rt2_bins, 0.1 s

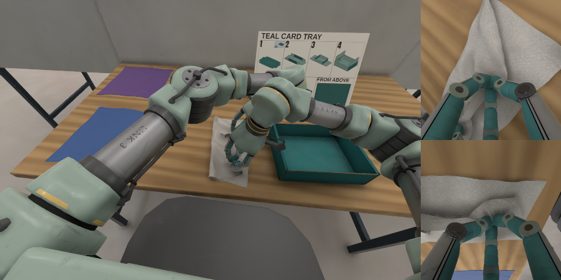R 416 -19 836, 0 26 -97, -84 52 14, 0, tips 0 -5 147, 10 6 147, -5 4 148. L 546 -20 835, 0 50 -87, 88 -41 -24, 0, tips 0 5 147, 6 -3 148, -10 -6 147. Base. Head 9 49. Camera 104 10 1278, 65 10 -75, 15 -99 0

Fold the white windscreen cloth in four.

0 128 129 128 128 128 128 213 128 128 128 128 128 128 128 128 128 128 128 128 128 128 128 211 128 128 128 128 128 128 128 128 128 128 128 128 128 128
